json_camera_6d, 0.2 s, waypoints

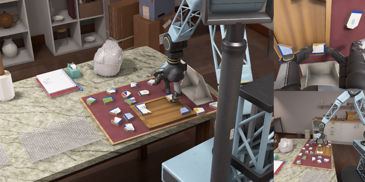R 159 15 1991, -1 81 59, -36 -55 75, 40, tips 0 -34 176, 30 109 169, 0 30 178, -30 105 171. Base. Camera 1878, -2 -85 -53
{"arm": {"position": [0.159, 0.015, 1.991], "rotation": [-0.934, 0.203, -0.293, -0.356, -0.552, 0.754], "gripper": 0.040, "thumb": [0.000, -0.034, 0.176], "index": [0.030, 0.109, 0.169], "middle": [0.000, 0.030, 0.178], "ring": [-0.030, 0.105, 0.171]}, "base": [0.000, 0.000, 0.000]}

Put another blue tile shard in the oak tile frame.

{"arm": {"position": [0.160, 0.018, 1.994], "rotation": [-0.939, 0.196, -0.283, -0.344, -0.552, 0.759], "gripper": 0.025, "thumb": [0.000, -0.028, 0.175], "index": [0.030, 0.114, 0.166], "middle": [0.000, 0.024, 0.176], "ring": [-0.030, 0.105, 0.171]}, "base": [0.000, 0.000, 0.001]}
